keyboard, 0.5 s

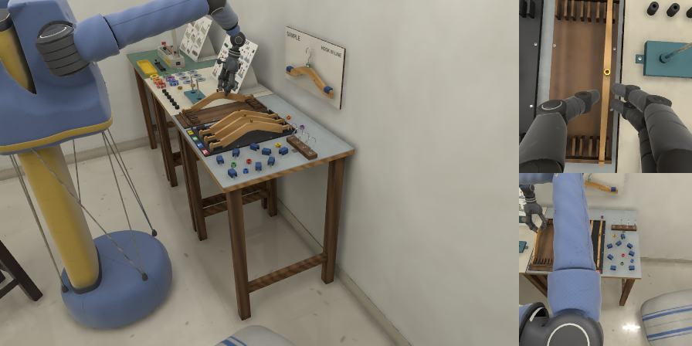R -207 739 1954, -31 94 -15, -43 1 90, 18, tips 0 -21 176, 15 19 178, -15 20 178. Base. Camera 1651, -2 54 84, 100 4 0

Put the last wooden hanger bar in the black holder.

> f1 x10 thumb 0 5 0 index 0 -4 0 middle 0 -5 0
